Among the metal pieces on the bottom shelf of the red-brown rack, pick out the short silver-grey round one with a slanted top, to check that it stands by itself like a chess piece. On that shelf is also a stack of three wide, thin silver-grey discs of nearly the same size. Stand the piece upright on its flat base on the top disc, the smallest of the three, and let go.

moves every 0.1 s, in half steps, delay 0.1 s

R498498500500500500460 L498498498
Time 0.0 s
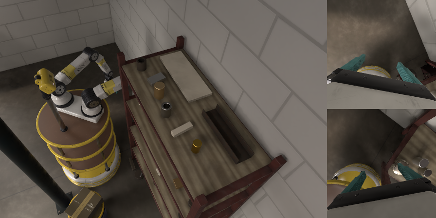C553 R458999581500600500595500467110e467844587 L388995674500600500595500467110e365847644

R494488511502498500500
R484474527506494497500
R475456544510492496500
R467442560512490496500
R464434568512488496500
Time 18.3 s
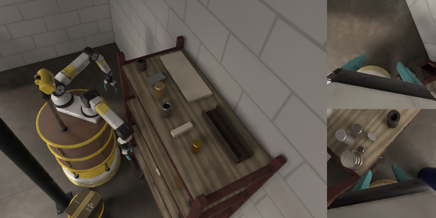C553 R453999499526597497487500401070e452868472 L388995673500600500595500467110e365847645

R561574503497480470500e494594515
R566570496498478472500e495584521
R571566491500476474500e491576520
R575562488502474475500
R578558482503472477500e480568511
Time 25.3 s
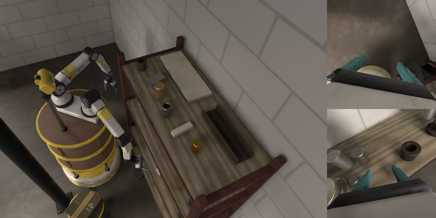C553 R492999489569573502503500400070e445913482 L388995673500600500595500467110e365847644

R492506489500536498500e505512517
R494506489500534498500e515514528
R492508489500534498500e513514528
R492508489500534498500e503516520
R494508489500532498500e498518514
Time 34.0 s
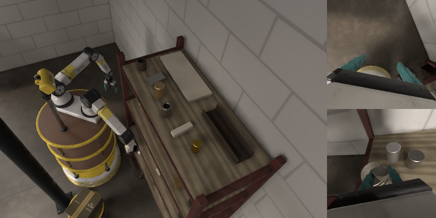C553 R484999538554571546565500424045e451910487 L388995674500600500595500467110e365847644

R487518547500496500500
R490522526e495526517
R494522511e489522510
R497512505e495514505
hold
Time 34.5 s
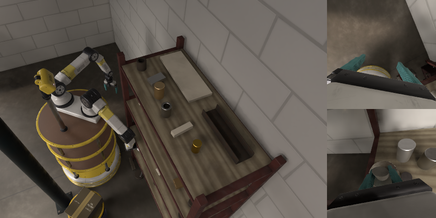C553 R482999545553571547567500425045e451915491 L388995673500600500595500467110e365847644

hold
R500498498
R500502498
R500508500
R498510500
R498508500
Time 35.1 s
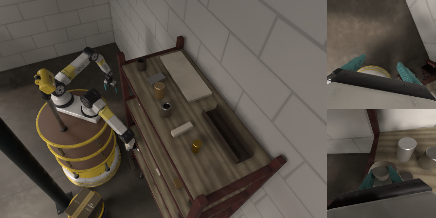C553 R482999546553571547567500425045e450917492 L388995674500600500595500467110e365847644

R498498498
hold
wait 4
R498498500500500500517
hold
hold
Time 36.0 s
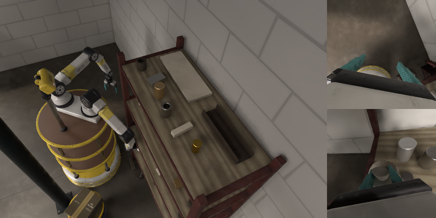C553 R482999546553571547566500425045e450917492 L388995673500600500595500467110e365847644

hold
hold
hold
R495494497
R488482488
R476468477
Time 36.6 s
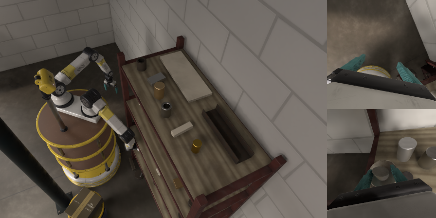C553 R481999545553571547566500425062e450915491 L388995674500600500595500467110e365847644

R467454469
R460444464
R453438459
R453436457
R455438460e508446476
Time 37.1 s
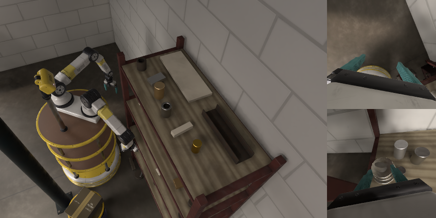C553 R472999537553571547566500425062e450905482 L388995673500600500595500467110e365847644

R460446466e512454488
R469458472e506466489
R479472481e508478497
R491486491
hold
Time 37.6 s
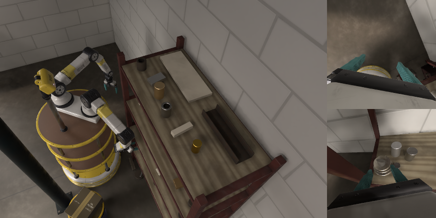C553 R462999528553571547566500425062e452893477 L388995673500600500595500467110e365847644

hold
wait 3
R498500498
hold
hold
R498498500
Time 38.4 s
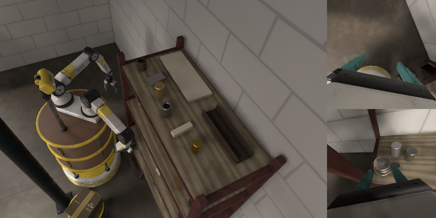C553 R462999528553571547566500425062e452893477 L388995673500600500595500467110e365847644

hold
hold
hold
hold
hold
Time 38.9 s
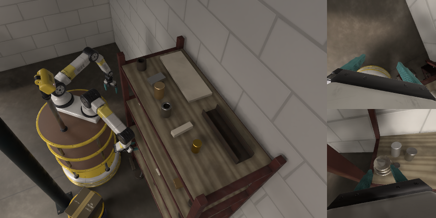C553 R462999528553571547566500425062e452893477 L388995673500600500595500467110e365847644

done
